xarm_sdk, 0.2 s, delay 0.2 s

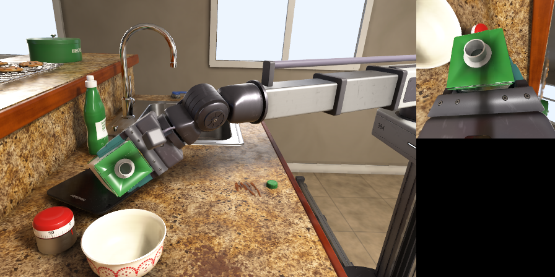R 854 375 1038, 81 20 -55, 58 -9 81, 66. Camera 704 834 1278, -1 -93 -37, -100 0 2
arm.set_servo_cartesian([854.1, 374.8, 1037.9, 124.1, -10.9, 96.8])
arm.set_gripper_position(595)

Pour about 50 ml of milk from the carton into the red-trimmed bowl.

arm.set_servo_cartesian([873.9, 388.3, 1031.4, 125.9, -5.4, 100.4])
arm.set_gripper_position(526)
